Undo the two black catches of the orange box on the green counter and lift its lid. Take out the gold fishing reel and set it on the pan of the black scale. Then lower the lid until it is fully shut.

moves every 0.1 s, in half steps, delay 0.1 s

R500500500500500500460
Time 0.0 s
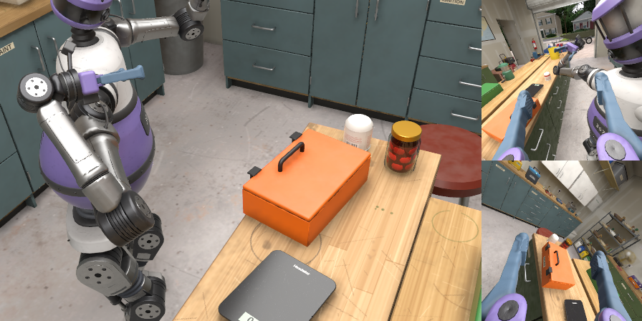C538 R435637512582512556555457429100e433689448 L462624615474507404404490525100e446689696

R508506499499500504460
R520516497498500511460
R541532497493498522464e502530506
R564550495490498533500e482546504
R576560493488498540500e470548500
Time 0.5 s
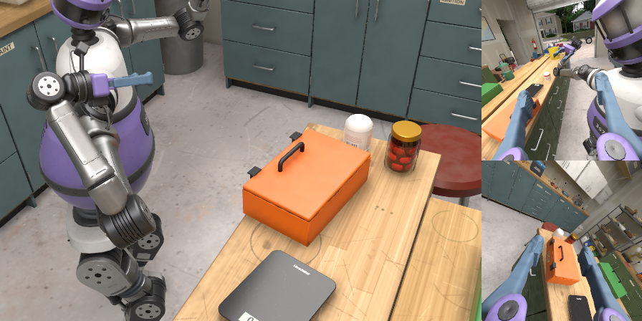C538 R442642512579524556561461431056e434692449 L462624615474507404404490525100e446689696

R580564492487498542500e462534494
R582566491487498542500e466520493
R582566491487498542500
R580564492487498542500
R580564492485498543500
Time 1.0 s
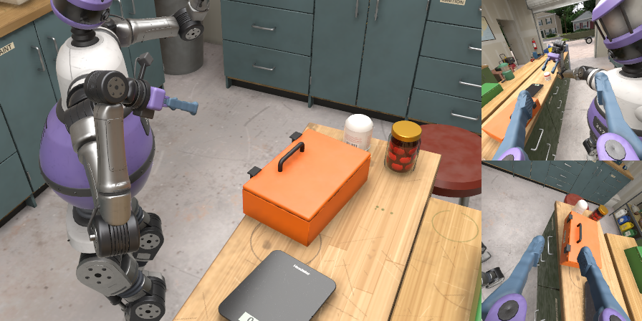C538 R464660510560560553575482436056e425700448 L462624615474507404404490525100e446689696

R579564490485498543500
R580564492487498542500
R582562491490500533500
R582560491494502519500
R583560491
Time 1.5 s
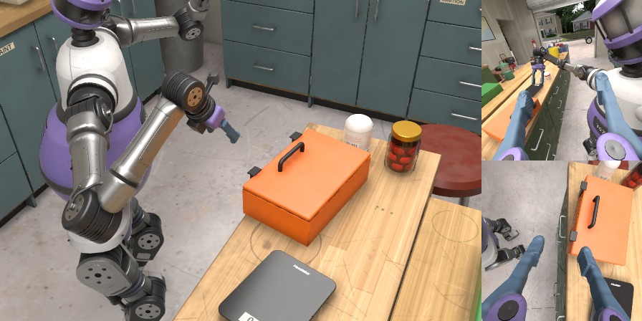C538 R487678508531583546579504439056e418681442 L462624615474507404404490525100e446689696

R585558490e493388511
R586558492499500498500e520406521
R585556494
R570544495
R547528496
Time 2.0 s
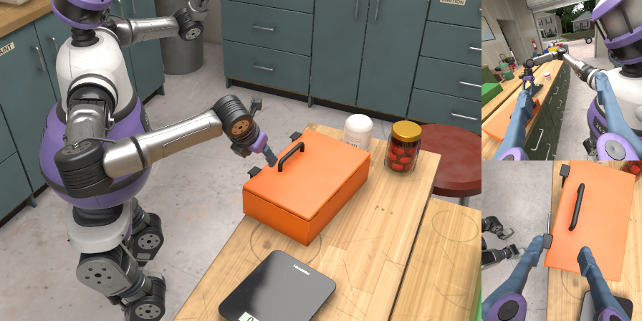C538 R509695505529584545579505439056e419652445 L462624615474507404404490525100e446689696

R525514498
R511502501
hold
hold
R500502500
R499512498
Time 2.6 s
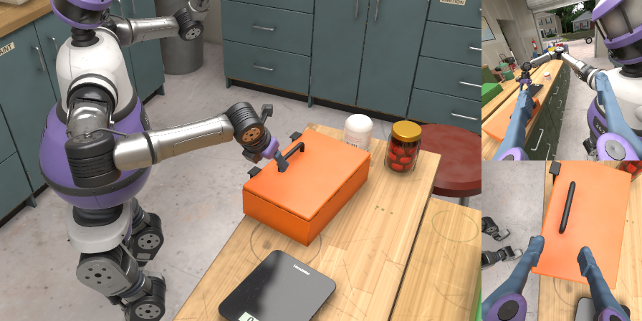C538 R514697505531584545579504439056e424648448 L462624615474507404404490525100e446689696

R501524497
R503538497
R501548497
R499550498
R499548498
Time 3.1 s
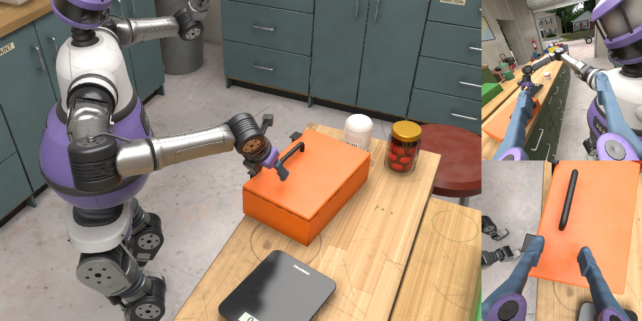C538 R514705504531584545579504439056e425651447 L462624615474507404404490525100e446689696

R500540500
R498534501501502502522
R493536504
R488536508503500508532
R492536507
